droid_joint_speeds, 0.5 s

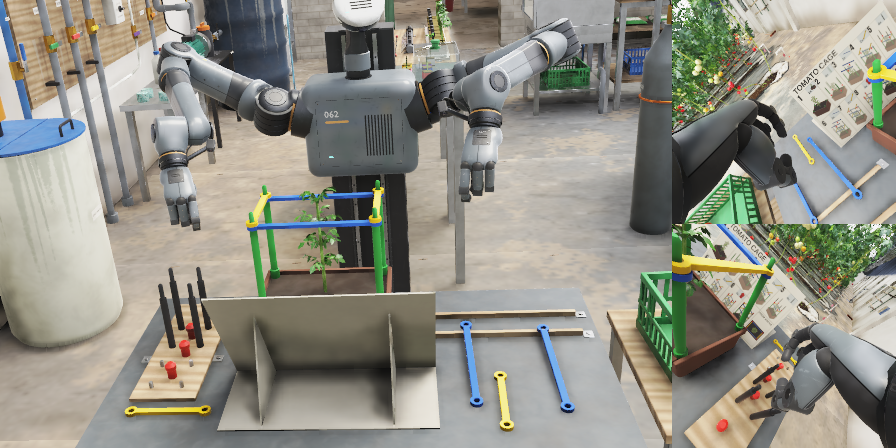R joints 62 129 -68 139 99 -33 16, 460 -359 267, 3 3 -100, 96 28 4, 14, tips 17 25 107, 26 68 109, 6 44 75, -13 40 66. L joints 131 96 -121 127 87 -52 46, 558 246 351, 0 0 -100, -98 18 0, 14, tips 17 -25 108, 26 -68 109, 6 -44 75, -13 -41 67. Torso joints 545. Base. Camera 1913 137 910, -91 -11 -40, -9 99 -8

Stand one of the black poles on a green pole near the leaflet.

[0.00, 0.00, 0.00, 0.00, 0.00, 0.00, 0.00, 0.00, 0.000, -0.075, 0.030, 0.006, 0.075, 0.028, 0.000, 0.114, 0.102, 0.000, 0.000, 0.000, 0.00, 0.00, 0.00, 0.00, 0.00, 0.00, 0.00, 0.85, 0.000, 0.000, 0.000, 0.000, 0.000, 0.000, 0.000, 0.000, 0.000, 0.000, 0.000, 0.000, 0.000, 0.000, 0.000, 0.000]
